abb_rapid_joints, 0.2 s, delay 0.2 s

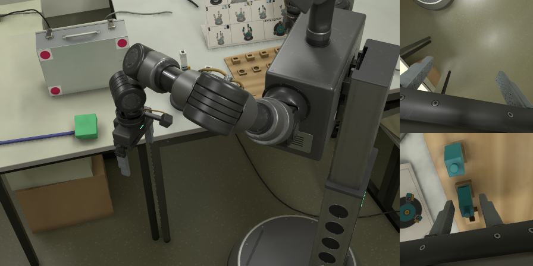R joints 86 83 -130 76 -47 9 45, 305 -709 62, 0 1 -100, -67 75 0, 44. L joints -3 136 13 122 -68 41 137, 359 455 484, 0 0 -100, 0 100 0, 110. Torso joints 768. Base. Camera -198 1213 1494, 31 -63 -71, -91 -42 -3
T_ROB_R: MoveAbsJ [85.8,82.9,-129.5,75.9,-47.0,9.4,45.1], vmax, fine, tool0;
T_ROB_R: g_MoveTo 43.8;
T_ROB_L: MoveAbsJ [-3.0,135.5,12.7,121.6,-67.6,41.3,136.7], vmax, fine, tool0;
T_ROB_L: g_MoveTo 110.0;
Set_torso [768.3];
Set_base [0.0,0.0,0.0];

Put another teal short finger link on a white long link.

T_ROB_R: MoveAbsJ [85.8,82.9,-129.5,76.0,-46.9,9.4,45.1], vmax, fine, tool0;
T_ROB_R: g_MoveTo 3.8;
T_ROB_L: MoveAbsJ [-3.1,135.5,12.7,121.6,-67.5,41.3,136.7], vmax, fine, tool0;
Set_base [0.1,0.0,0.0];
